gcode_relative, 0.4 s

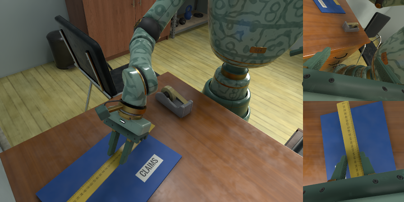R 589 -463 85, 42 -25 -88, -52 -86 -1, 33. L 295 82 211, -9 -87 -48, -93 -9 35, 110. Camera 888 -363 556, -74 -4 -67, -8 100 3

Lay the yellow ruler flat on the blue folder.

T1 G91 G1 X5.8 Y-7.9 Z-44.0 A0.0 B0.1 C-1.4 S0.3
